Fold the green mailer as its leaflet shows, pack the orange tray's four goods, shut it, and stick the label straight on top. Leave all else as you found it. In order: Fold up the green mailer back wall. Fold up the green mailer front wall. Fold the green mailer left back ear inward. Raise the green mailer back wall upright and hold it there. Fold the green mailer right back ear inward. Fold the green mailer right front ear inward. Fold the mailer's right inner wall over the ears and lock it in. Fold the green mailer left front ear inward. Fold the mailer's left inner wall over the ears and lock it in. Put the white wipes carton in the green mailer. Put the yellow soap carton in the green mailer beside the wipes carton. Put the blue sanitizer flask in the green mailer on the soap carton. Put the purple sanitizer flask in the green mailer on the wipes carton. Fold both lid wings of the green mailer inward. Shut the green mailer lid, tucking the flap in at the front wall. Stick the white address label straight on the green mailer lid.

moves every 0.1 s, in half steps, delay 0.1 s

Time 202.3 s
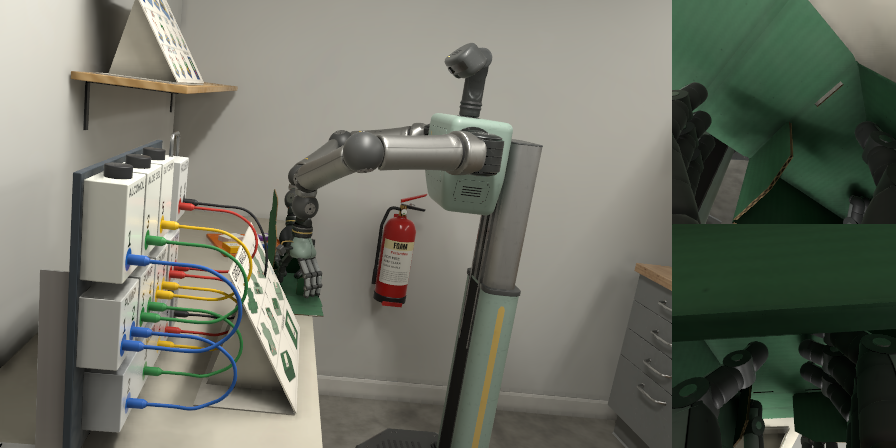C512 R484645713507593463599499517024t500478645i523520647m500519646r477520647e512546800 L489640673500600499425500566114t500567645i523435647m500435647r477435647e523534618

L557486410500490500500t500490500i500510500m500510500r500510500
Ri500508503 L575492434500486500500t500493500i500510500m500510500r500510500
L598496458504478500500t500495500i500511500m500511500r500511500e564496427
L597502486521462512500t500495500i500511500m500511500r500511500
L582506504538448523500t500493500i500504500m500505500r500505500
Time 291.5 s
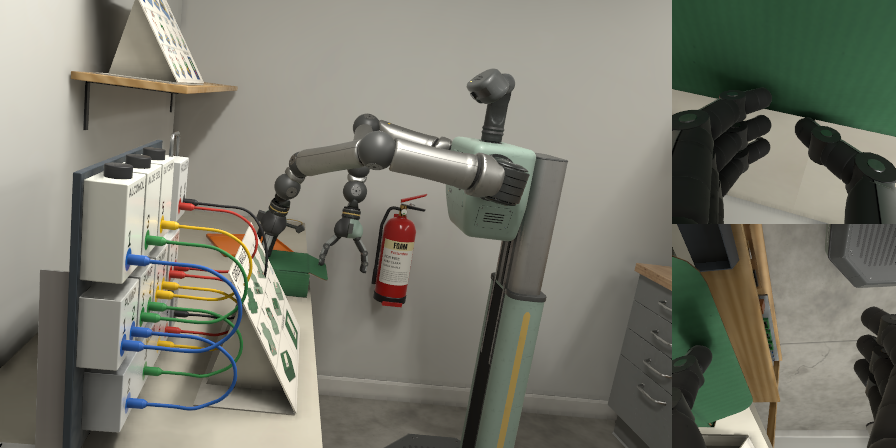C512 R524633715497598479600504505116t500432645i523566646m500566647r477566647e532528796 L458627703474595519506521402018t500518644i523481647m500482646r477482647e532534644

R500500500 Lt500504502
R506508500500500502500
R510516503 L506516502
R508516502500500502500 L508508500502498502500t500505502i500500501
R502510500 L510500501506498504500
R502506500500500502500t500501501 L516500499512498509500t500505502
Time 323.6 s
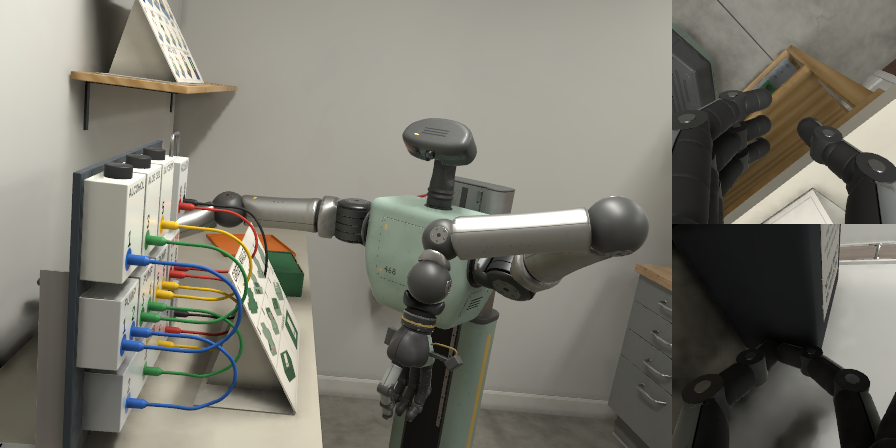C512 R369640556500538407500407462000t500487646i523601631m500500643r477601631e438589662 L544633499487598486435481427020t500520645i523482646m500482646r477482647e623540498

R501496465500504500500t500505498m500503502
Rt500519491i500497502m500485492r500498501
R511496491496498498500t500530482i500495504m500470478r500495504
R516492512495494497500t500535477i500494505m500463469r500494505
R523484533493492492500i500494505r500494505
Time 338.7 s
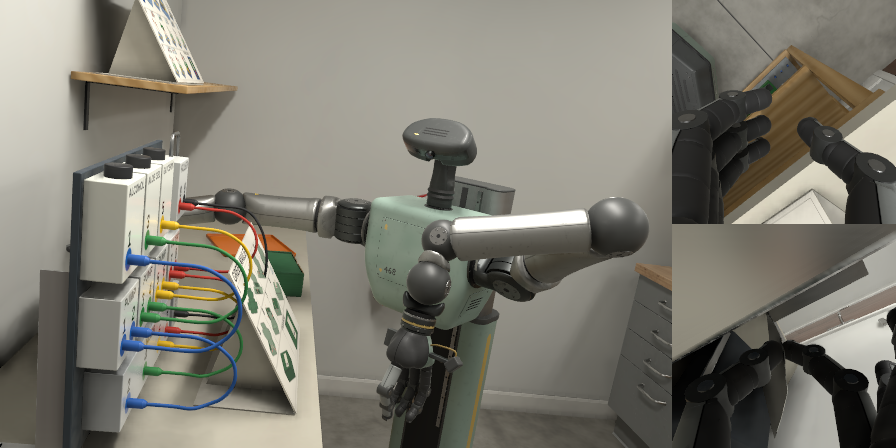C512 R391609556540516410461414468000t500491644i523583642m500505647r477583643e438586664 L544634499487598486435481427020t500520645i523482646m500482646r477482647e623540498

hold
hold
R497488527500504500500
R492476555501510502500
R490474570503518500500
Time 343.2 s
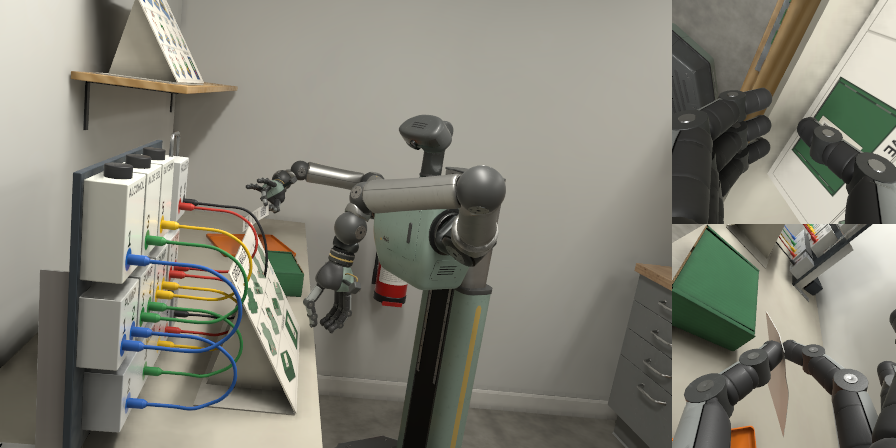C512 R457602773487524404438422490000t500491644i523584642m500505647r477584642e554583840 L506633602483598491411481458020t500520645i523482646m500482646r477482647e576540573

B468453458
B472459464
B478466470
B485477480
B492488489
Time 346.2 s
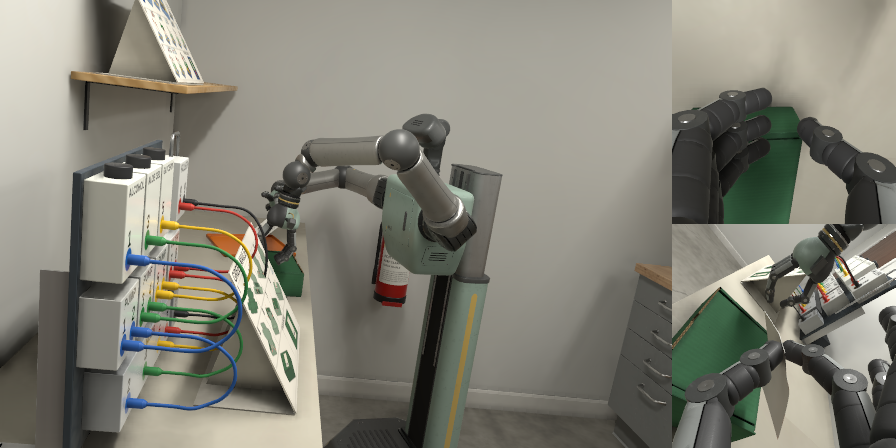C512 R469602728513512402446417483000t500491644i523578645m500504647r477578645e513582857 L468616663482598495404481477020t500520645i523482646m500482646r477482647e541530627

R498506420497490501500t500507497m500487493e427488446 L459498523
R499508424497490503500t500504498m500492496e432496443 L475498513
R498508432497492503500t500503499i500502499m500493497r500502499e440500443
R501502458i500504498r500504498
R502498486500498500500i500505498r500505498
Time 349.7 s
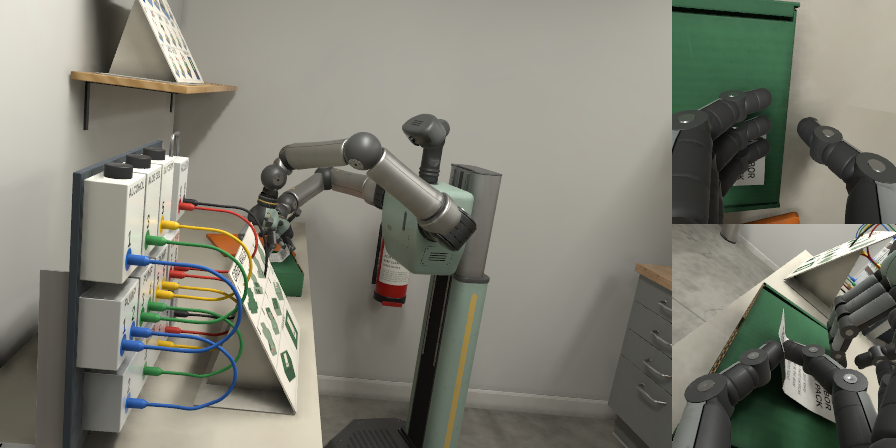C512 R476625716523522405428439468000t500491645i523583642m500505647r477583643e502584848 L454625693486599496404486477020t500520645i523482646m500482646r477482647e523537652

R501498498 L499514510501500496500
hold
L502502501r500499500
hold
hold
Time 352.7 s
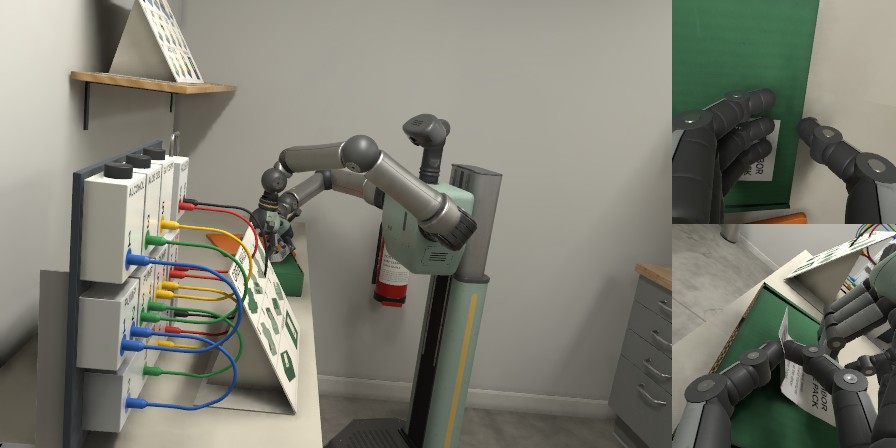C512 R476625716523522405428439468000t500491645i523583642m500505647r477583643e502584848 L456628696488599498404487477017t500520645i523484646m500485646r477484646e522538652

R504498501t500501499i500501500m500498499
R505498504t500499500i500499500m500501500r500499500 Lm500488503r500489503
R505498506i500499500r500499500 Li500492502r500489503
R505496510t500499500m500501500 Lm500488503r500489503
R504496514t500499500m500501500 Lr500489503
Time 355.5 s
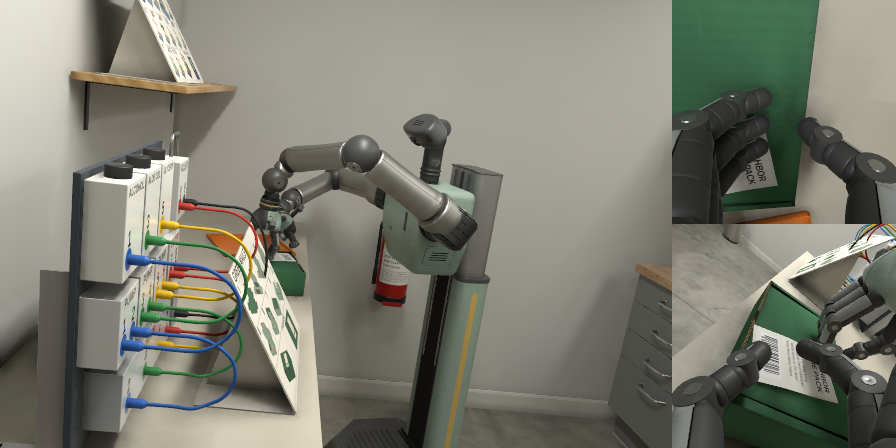C512 R477623727523522405428438468025t500478646i523597634m500521648r477599633e510584855 L457628696489599499403489477021t500520645i523482647m500481647r477481647e522539652

Rt500459496i500481509m500541495r500484508 Li500501500
Ri500487506m500526495
Rt500483495r500499499
Rr500498500
hold
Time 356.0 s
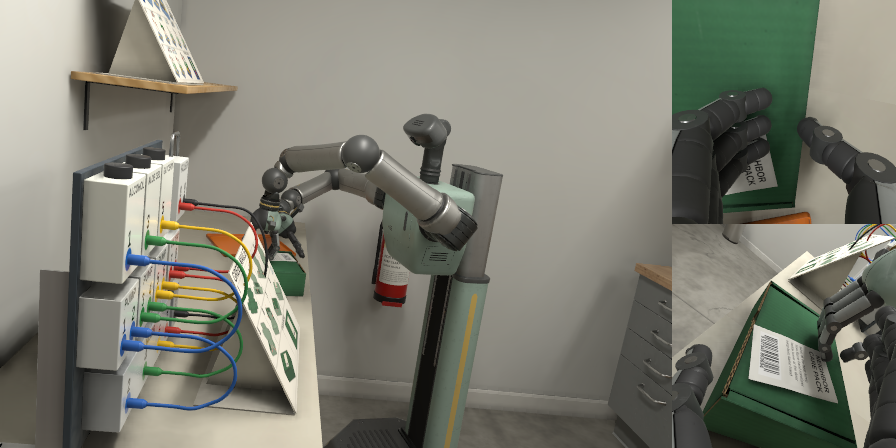C512 R477623727523522405428438468126t500429646i523575646m500572647r477576646e510584855 L457628696489599498403489477020t500520645i523482646m500482646r477482646e522539652

Rt500498499
R484498503509490511500t500499500 L501510496
R460498515525472533500e457456470 L505504497498500499500
R446496519535460549500e439430447 L506494495501500498500
R447492515538456554500e435412427 L506482487
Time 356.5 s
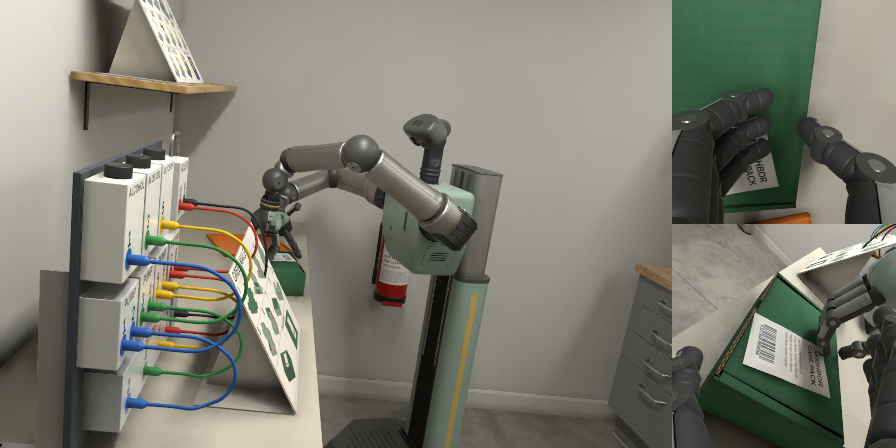C512 R471624730531537413444432451126t500424645i523574647m500574647r477574647e503576849 L457628697490599498403490477020t500520645i523483646m500482646r477484646e522538652

R460494502540458553500e439406416 L512480468499498504500i500499500r500499500
R469496490541456555500e445398403 L519488441496494507500
R479506479541456555500e456398394 L519500433496494507500r500498500
R484516465539458554500 L515512446498498506500
R489524461538458552500 L510518468
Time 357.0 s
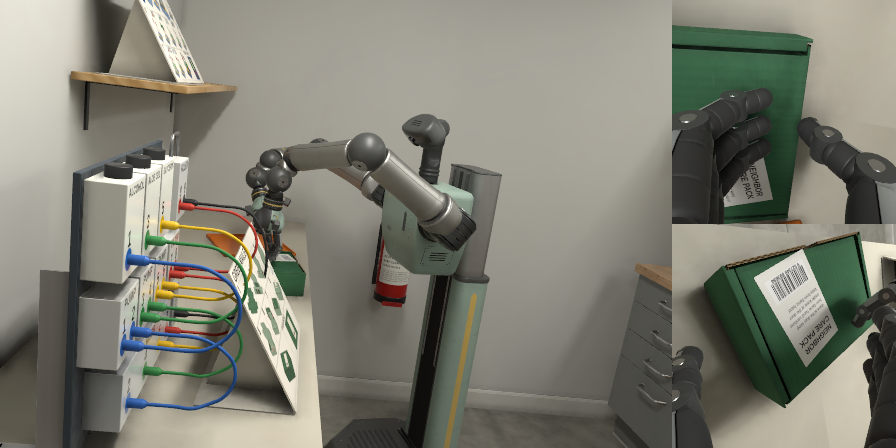C512 R461625729530580448506444417126t500424645i523574647m500574647r477574647e490550824 L460626684486599496404486474020t500520645i523482646m500482646r477482647e527536641

R496528465537460549500 L506520487
R500528473526472536500 L503516499
R502526482514488517500 L503514499
R499520489503498505500 Lm500498501
Li500498502
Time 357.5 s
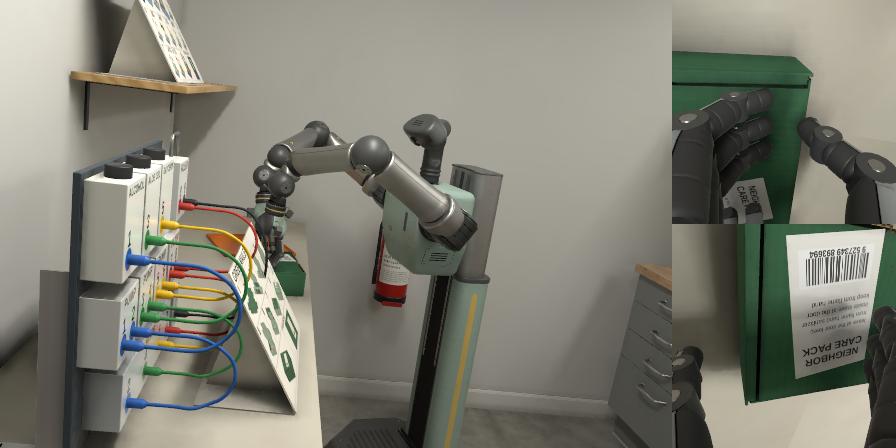C512 R460633722513596474541471414126t500424645i523574647m500574647r477574647e487541806 L461628682485599496405485474018t500520645i523484645m500484645r477484645e528537639

R501500498 Lm500497502r500497502
Li500497502
Lm500496502r500496502
hold
Li500496502
Lm500495502r500495502
hold
Li500496502
Li500496502m500495502r500495502
Li500495502
Lr500494502
R501504503501500496500 Lm500494502
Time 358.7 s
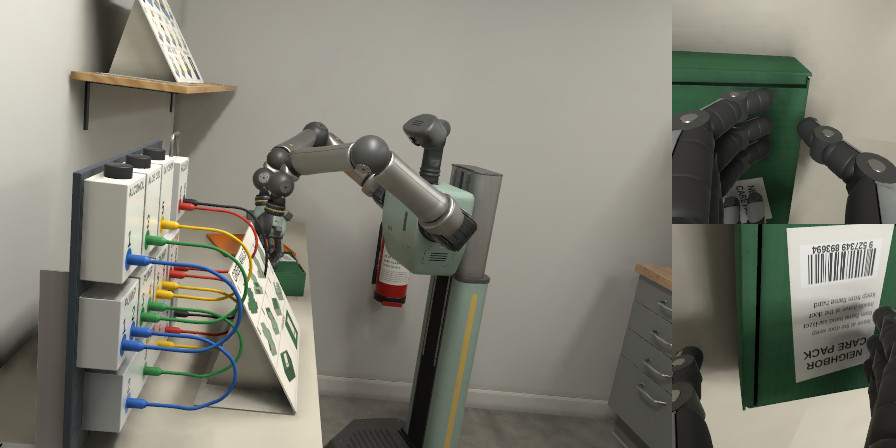C512 R460634722512596473541471414126t500424645i523574647m500574647r477574647e487542806 L461628682486599496405485474019t500520645i523483646m500483646r477483646e528537640

R501508504502500494500
R501510504504500495500 Li500495502
R501510503503500497500
R502508501
R500504500 Li500495502
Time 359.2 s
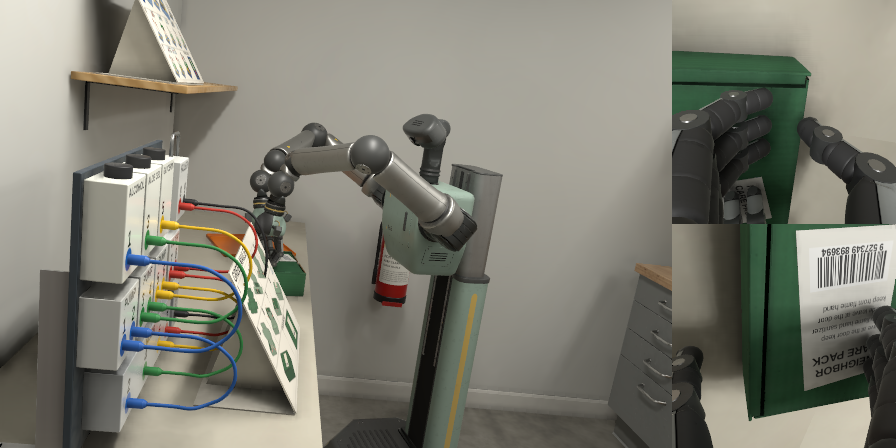C512 R460636723516596475540471413126t500424645i523574647m500574647r477574647e486543805 L461628682486599496405485474020t500520645i523482646m500482646r477482646e528537640

R500504500 Lr500494502
Lr500494503
Lm500494503
R503504499
Rr500498501
Rm500499500 Li500495502
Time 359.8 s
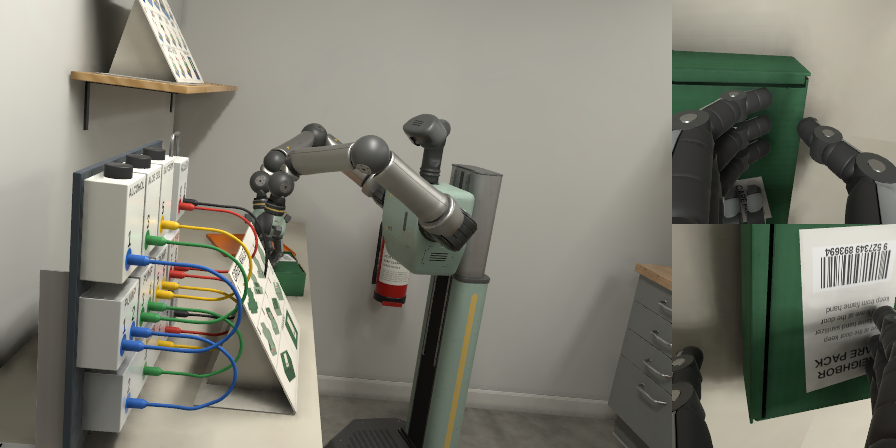C512 R460637723516595475540470413126t500424645i523574647m500575647r477575646e486543805 L461627682485599496405485474020t500520645i523482647m500482647r477482647e528537639

Rr500497501 Lr500493502
Lm500493502
hold
Rr500496502
hold
R501502496503502499500
R502504494503506499500m500498501 Li500495501m500493501
R502504492502508501500
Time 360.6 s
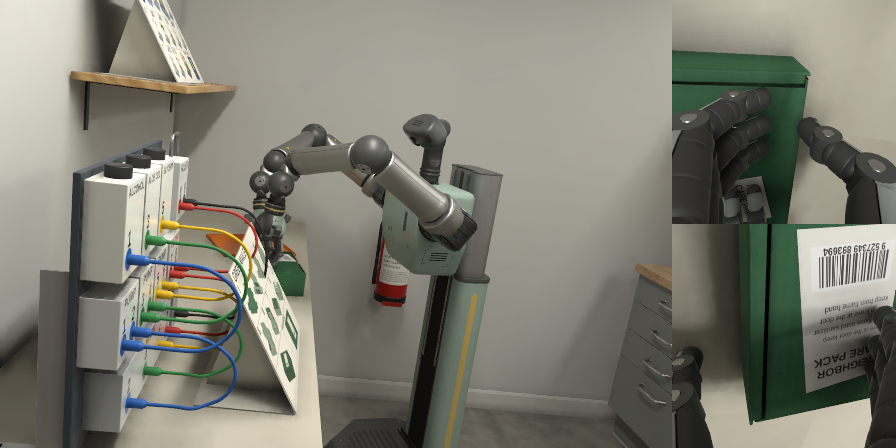C512 R460637723517595474539470413126t500424645i523574647m500574646r477575646e486543805 L461627682485599496405485474020t500520645i523482647m500482647r477482647e528537639

R501504492504510501500r500495502
R501504490504512501500 Lr500493502
R501504490502514501500
R501504490503512499500 Lm500495502
R501504490504512499500
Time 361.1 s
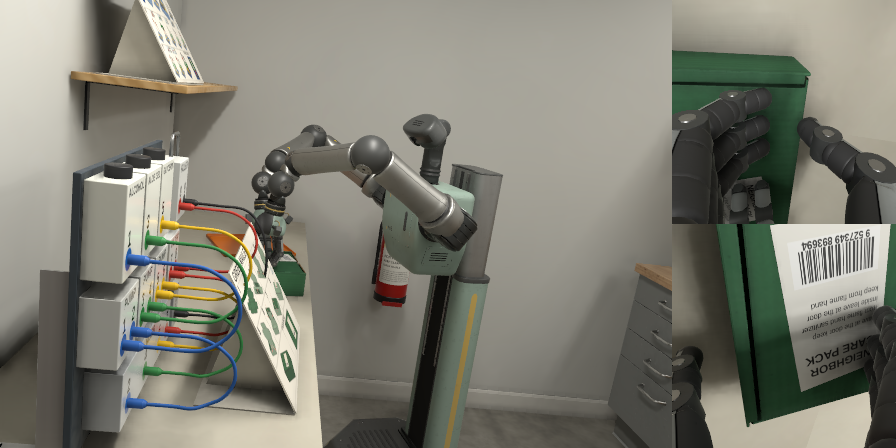C512 R460637721514595472530469410126t500424645i523574647m500574647r477575646e485545806 L461628682485599496405485474021t500520645i523482646m500481646r477482646e528537639

R501504490504512501500
R501504492504508501500
Rr500495501
Li500496502
Lm500496502
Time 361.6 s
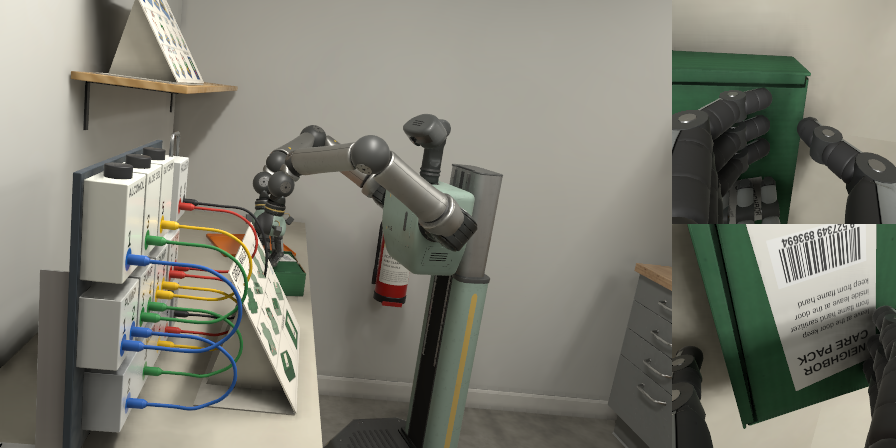C512 R460637719512595472525470408126t500424645i523574647m500574647r477573646e485545806 L461628682485599496405485474021t500520645i523482646m500481646r477482646e528537639

Rm500499500
R501504498m500500501r500496502
R501498498502502501500m500500501 L503516499
R500492500500500500500 L503518499
R501490511503492499500m500499500
R504488520503482497500r500499501 L503520499
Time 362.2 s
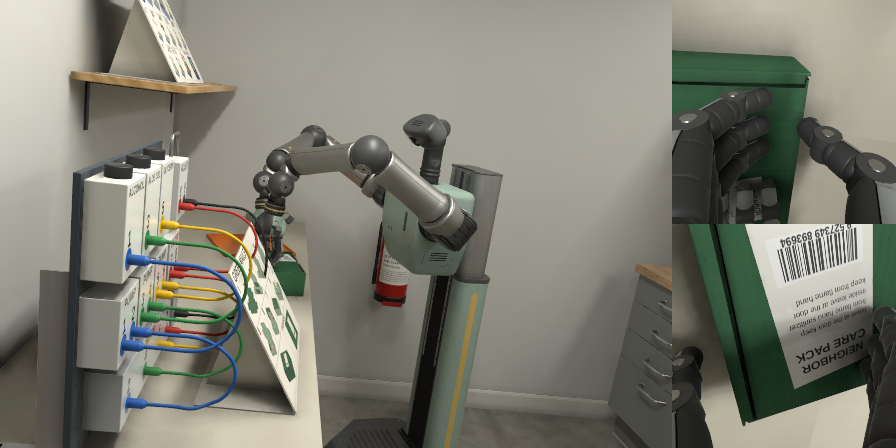C512 R460635720513595472527469409126t500424645i523574647m500574647r477571648e485544806 L461628682486599496405485474021t500520645i523482647m500481646r477482646e528537640

R504494522503480497500r500503499 Lr500492502
R503502518503484499500m500501499 L503522499m500496503
R503508509502490501500 Li500495502
R501510503
R500508500 Lm500496503
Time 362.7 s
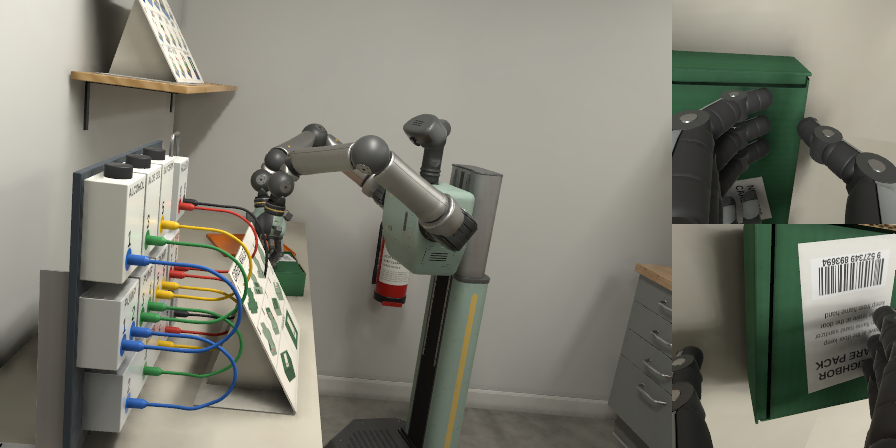C512 R461636725517595475538471412126t500424645i523574647m500574647r477573647e486543806 L461628682486599496405485474020t500520645i523482646m500482646r477482646e527537640

Lr500492503
hold
R501500498
hold
R501506498 Li500494502
R501512498 Lm500496502
R500516500
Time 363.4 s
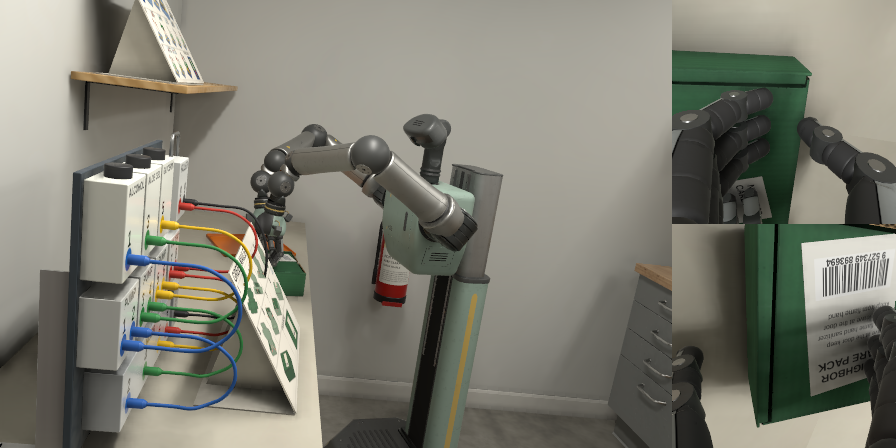C512 R461636725517595475538470412126t500424645i523574647m500574646r477575646e486544807 L461628682486599496405485474020t500520645i523482647m500482647r477482647e527537639

R501518498
R501520498504500499500
R501520498m500497501r500495502
R503520499i500498501m500497502r500494503
R503522497i500497501m500495503
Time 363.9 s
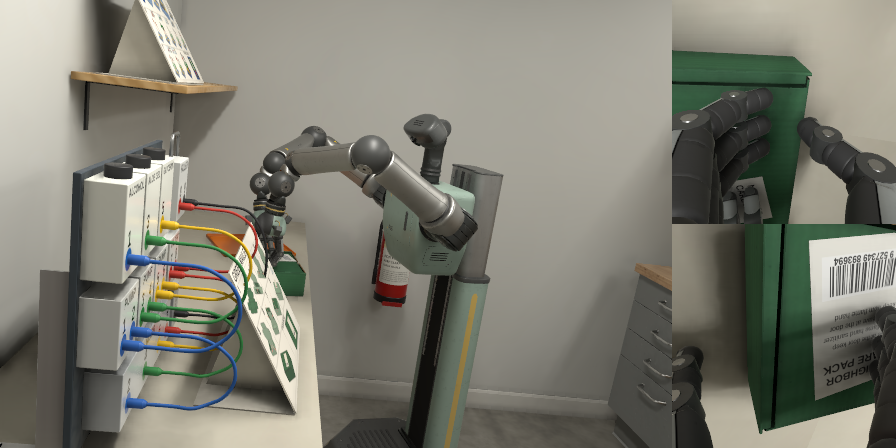C512 R460638725518594472538467414126t500424645i523576646m500577645r477578644e485546808 L461628682485599496405485474020t500520645i523482647m500482647r477482647e527537639

R504522495510502501500i500496501r500492504
R502524492510504501500m500493503r500490504 Li500493502
R503524490512508502500i500495502m500492503r500489505 Lm500495502
R504524489512510502500i500495502m500492503r500488505
R500526487515512500500m500492503r500488505
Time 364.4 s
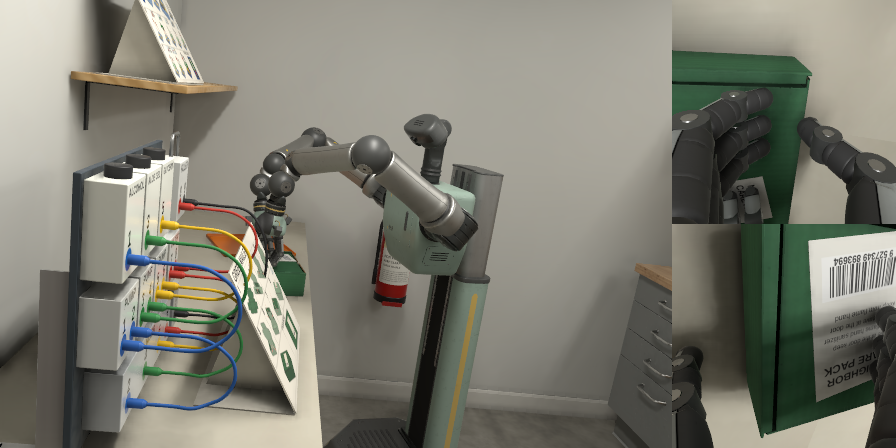C512 R461638725518594470536465414126t500424645i523575646m500577646r477578645e485547810 L461628682485599496405485474020t500520645i523482647m500482647r477482647e527537639

R500526487515512500500m500492503r500488505
R500526487516512503500i500496502r500487505
R498526487516514501500m500491503r500486505
R498526487516514501500r500485505
R497526489516514501500 Lr500491502
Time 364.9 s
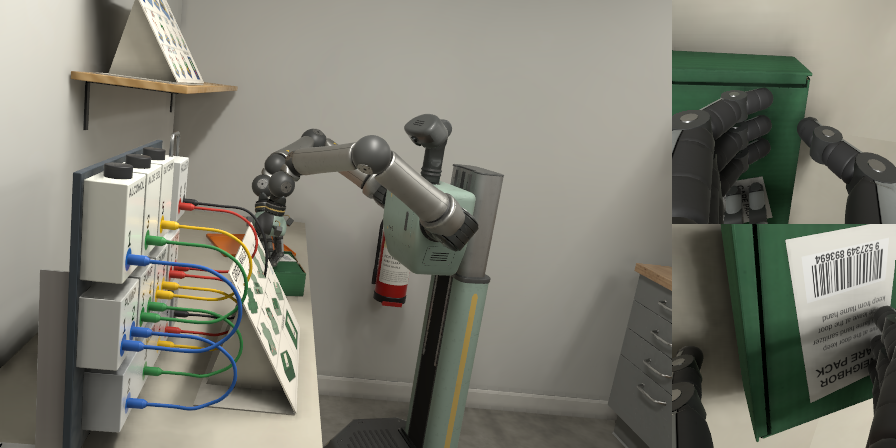C512 R461638722516593467530464412126t500424645i523574646m500576646r477577645e485549810 L461628682485599496405485474020t500520645i523482647m500482647r477482647e527537639

R497528489518514502500r500485506
R497528489518514502500 Li500492502m500494502
Rm500492504r500484506 Lr500491503
Rm500492504 L501522498
R495528494r500484506
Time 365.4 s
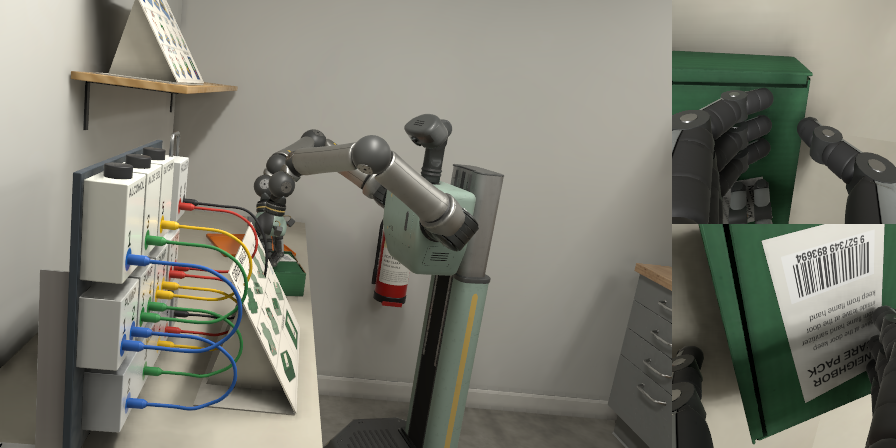C512 R462638721514593466525463410126t500424645i523574647m500574646r477576646e485549811 L461628682485599496405485474020t500520645i523483646m500483646r477482646e527537640

Rr500483505
R495526494517506499500 Lr500490503
R496516499511504499500r500483505 Li500491502
R496504507506502500500m500492503 Lm500493503
R493484527513504504500r500484505
R493470548524506510500i500499500
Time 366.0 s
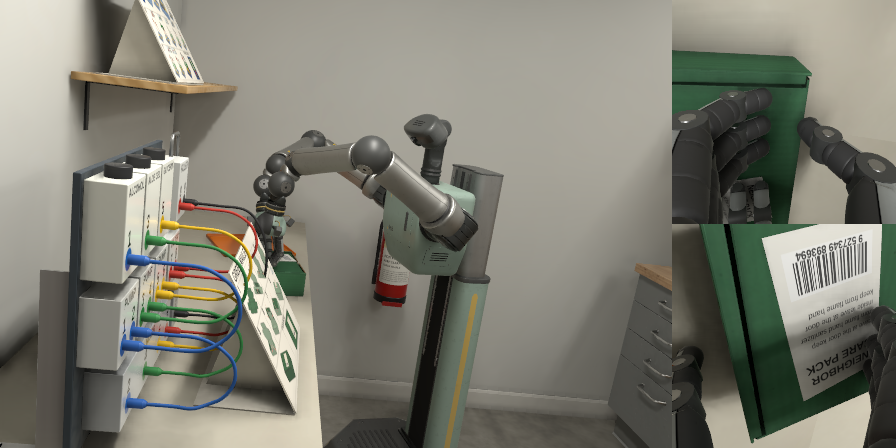C512 R461637722514592465526462411126t500424645i523572648m500572648r477572647e486549813 L461628682485599496405485474021t500520645i523481646m500481646r477481646e528537639

R496472560525506512500i500502499m500497500r500490503 Lr500492503
R493484561521506513500i500503499m500505498r500497502e521466507
R490496564515504511500m500507497r500509498 Li500494502m500495502r500493503
R491502560511500512500m500506498r500512496
R492510544508500509500r500511496e503516524 Lm500495502
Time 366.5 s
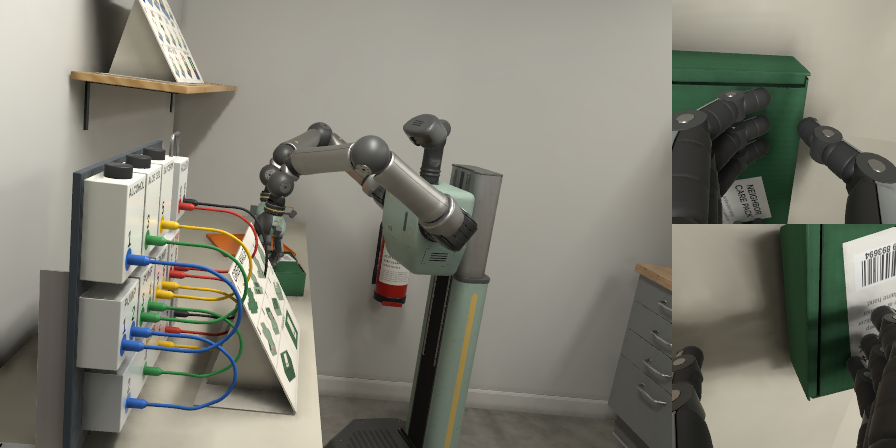C512 R458633739502598480525480405126t500424645i523574647m500572647r477565650e492542819 L461628682485599496405485474021t500520645i523481646m500481647r477481647e528537639

R495512523e494522513
R498510508e494514505 Li500494503m500496503
Li500495503r500493503
Ri500497501r500499500
Ri500496501
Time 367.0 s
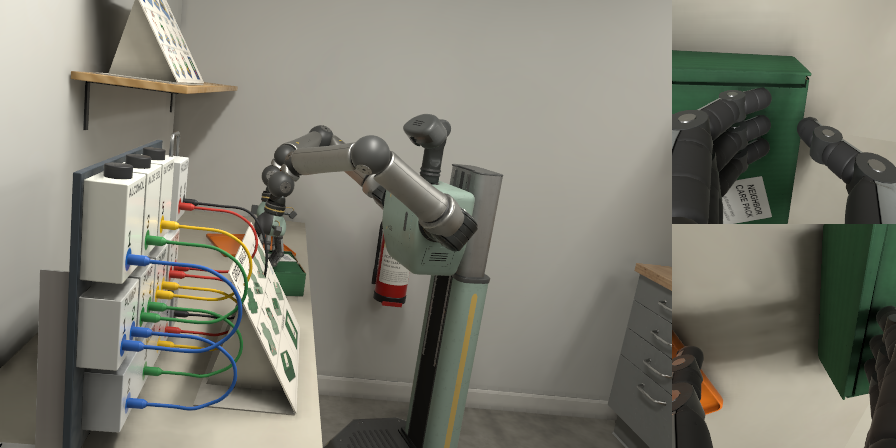C512 R457634744499598482526483405126t500424645i523577646m500576646r477575646e491545821 L461627682485599496405485474020t500520645i523481647m500482647r477482647e528537639

R500506500m500497501 Li500494502m500495502
R500510500i500495502
R500514500m500496501r500498501
R502514501i500494503
R502516501i500493503m500495502r500497501
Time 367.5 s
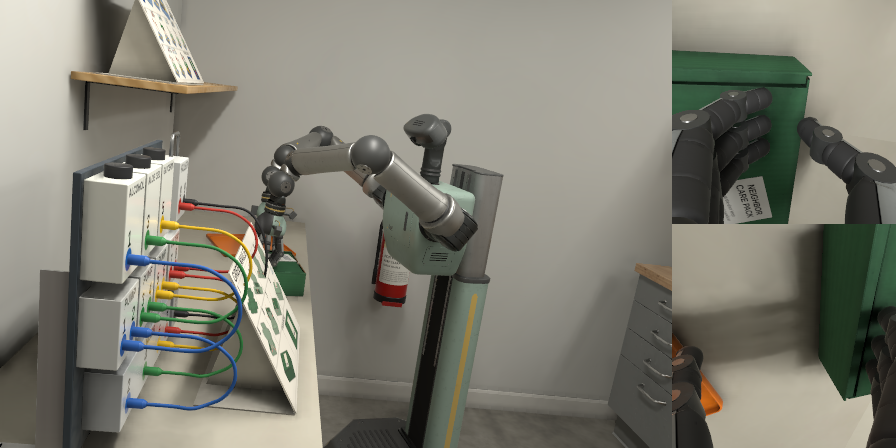C512 R457635744500598481526482405126t500424645i523577645m500577645r477576646e491546822 L461627682485599496405485474020t500520645i523482647m500482647r477482647e527537640

R501516498i500492503r500496501
R501516498i500491504m500493503r500495502 Lm500494502
R503518497i500490504
R504518495i500490504m500493503r500495502
R503518490i500490504m500493503r500495502
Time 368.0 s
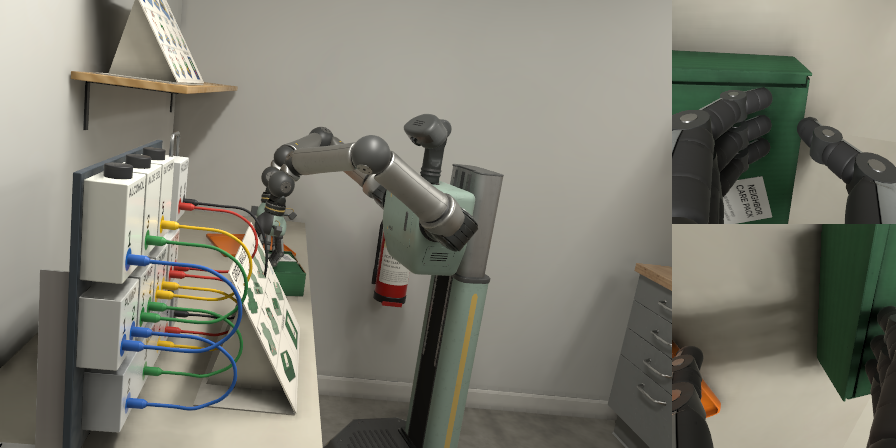C512 R457635743500598479526480406126t500424645i523576646m500575646r477575646e491547823 L461627682485599496405485474020t500520645i523482647m500482647r477482647e527537640

R504518489i500490504m500493503 Lm500494501
R504520489i500490503 Li500494501
R504520487
R505520485r500499501
R505520485i500495502r500501500 Lm500494502
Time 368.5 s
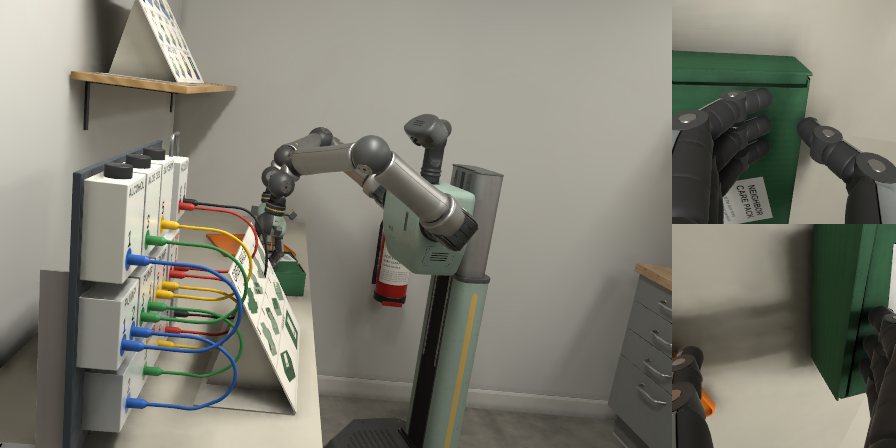C512 R458635742500597478526478406126t500424645i523571647m500570648r477570648e491547823 L461628682485599496405485474020t500520645i523482646m500482646r477482646e527537639

R505520483m500500501r500502500 Lr500491503
R505520483i500499502m500502500
R505520483i500501501m500504499r500502499
R505520483i500503500m500503499 Li500495502
Ri500506499m500503499
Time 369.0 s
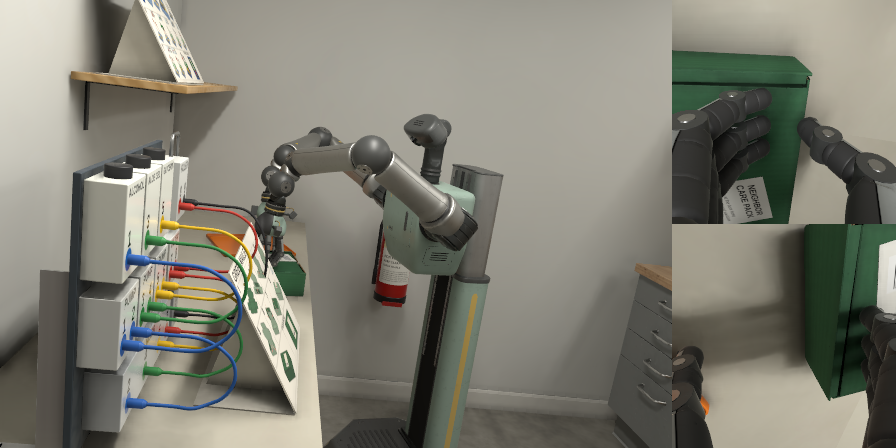C512 R458634740502597477526478406126t500424645i523565649m500571648r477573647e490547821 L461628682485599496405485474020t500520645i523482646m500482646r477482646e527537639

Ri500509498m500503499
R506524487i500511497m500502499
Ri500513496
R506522487i500515495 Li500495503
R505510491506500502500i500516494
R505500497503498499500i500518493 Lm500494503
R517496512509500499500i500520492
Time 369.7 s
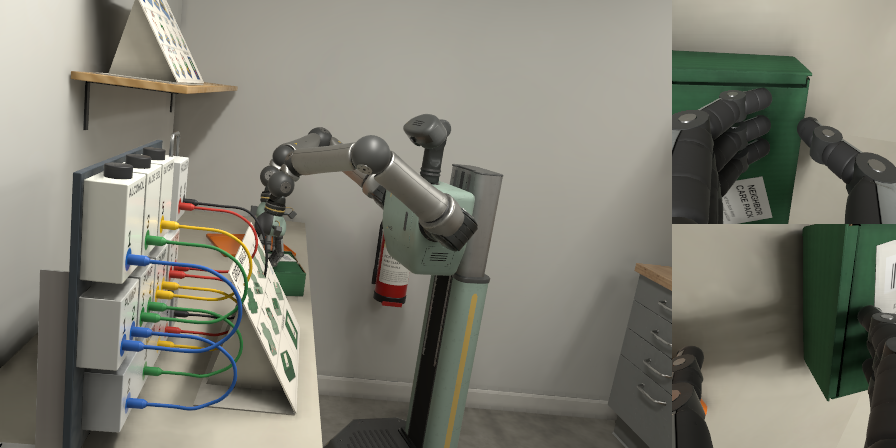C512 R458634740504597476527476407126t500425645i523571648m500574647r477573647e490547822 L461628682486599496405485474021t500520645i523481647m500481647r477482647e528537639

R528496524515502500500i500511495
R521502519510502501500i500497501 Lm500495502
R506508508i500492503
Lm500495502
hold
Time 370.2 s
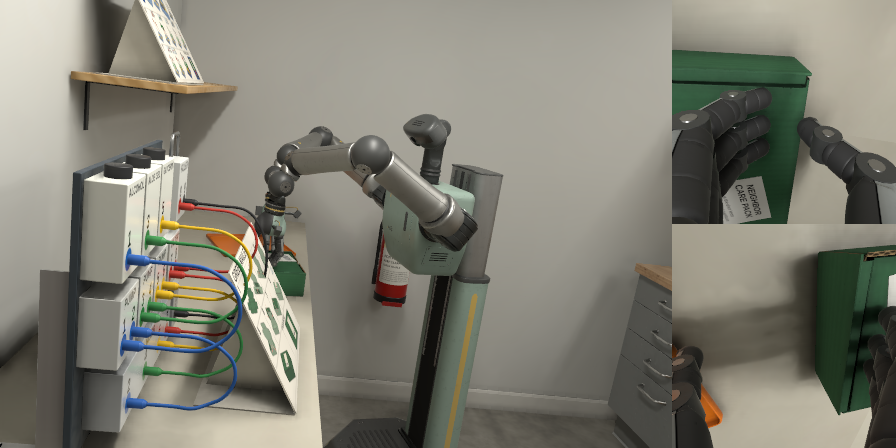C512 R462634744504598482526482405126t500424645i523576645m500575646r477575646e491546822 L461627682486599496405485474021t500520645i523482647m500481647r477481647e528537640

hold
R501504498i500499501 Li500496502
Rm500498500
R501504498
Rr500498501
R501504496m500498501 Lm500496502
R502504494 Lr500493503
R503504490i500499500 Li500496501r500493502
R502506488i500499500m500498501r500498501
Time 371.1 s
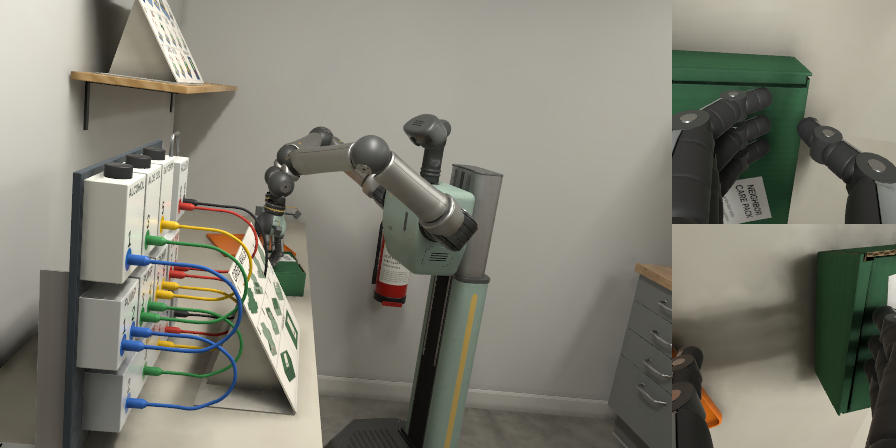C512 R462635744504598482526481405126t500424645i523574647m500574646r477574647e491546823 L461628682486599496405485474020t500520645i523482647m500482647r477482647e527537640

R502506486
R504504487 Lm500495502
R504504487
R504504487r500501500 Lr500492503
R504506487i500501500m500502500 Lm500495502
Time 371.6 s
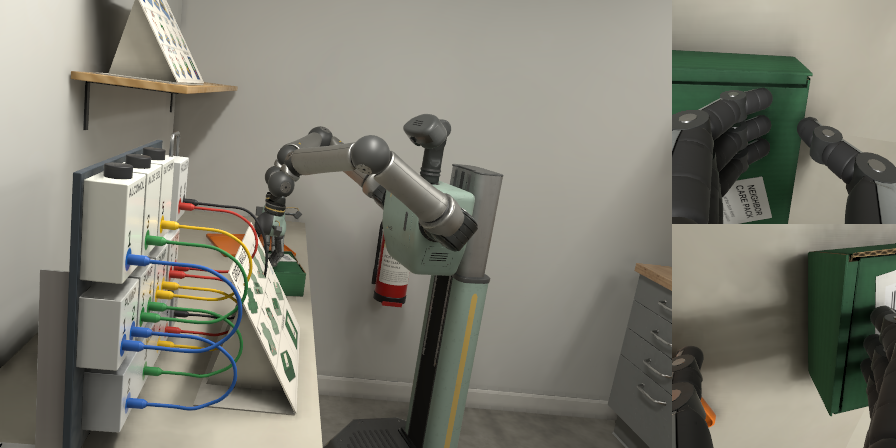C512 R463634741504598481526481405126t500424645i523573647m500570648r477573647e491546821 L461628682486599496405485474020t500520645i523482646m500482646r477482646e527537639

R505506485r500501500
R505504485m500506499
R505506485m500508497
R505506485m500511496
R502504486m500508496r500500499
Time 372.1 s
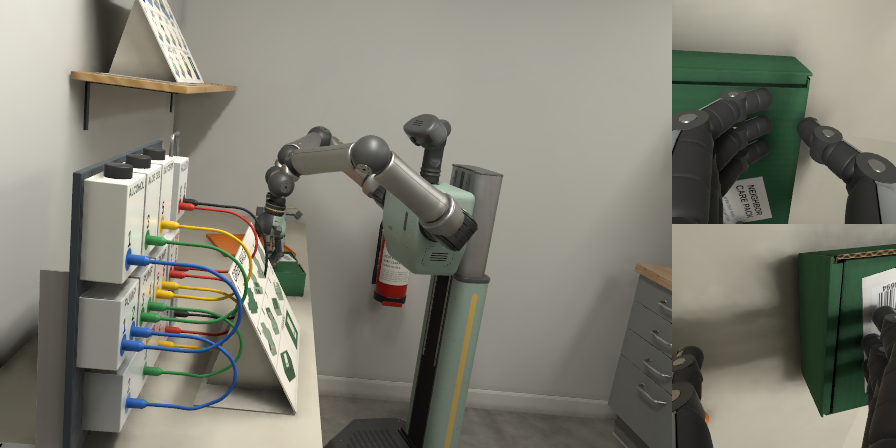C512 R463634739504598481526481405126t500424645i523574647m500574647r477574647e490546819 L461628682486599496404485474020t500520645i523482646m500482646r477482646e528537639

Lr500492503
Rm500499500
Rm500497501r500501500
R501500496
Rm500498501
R501494498
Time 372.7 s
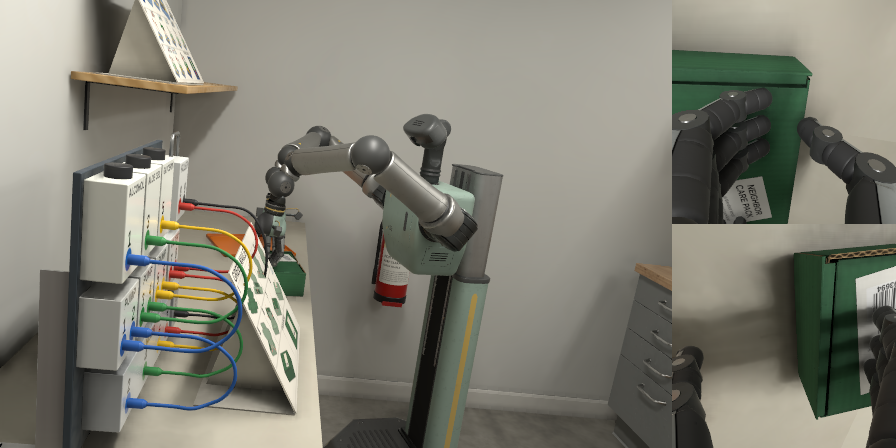C512 R463634738504598482526482405126t500424645i523574647m500575646r477575646e489545818 L461628682486599496405485474020t500520645i523482646m500482646r477482646e528537639

R501484498
R501474498 Li500496502
R501466498
R501472498
R501488498
